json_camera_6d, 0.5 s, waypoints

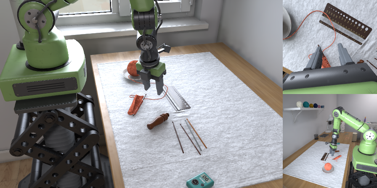R 46 -22 979, 13 69 71, 83 31 -46, 46. Camera 584, 0 -83 -56
{"arm": {"position": [0.046, -0.022, 0.979], "rotation": [0.541, -0.650, 0.533, 0.831, 0.315, -0.459], "gripper": 0.046}}

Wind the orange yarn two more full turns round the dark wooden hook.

{"arm": {"position": [0.079, -0.008, 1.001], "rotation": [0.792, -0.529, 0.306, 0.570, 0.458, -0.682], "gripper": 0.014}}
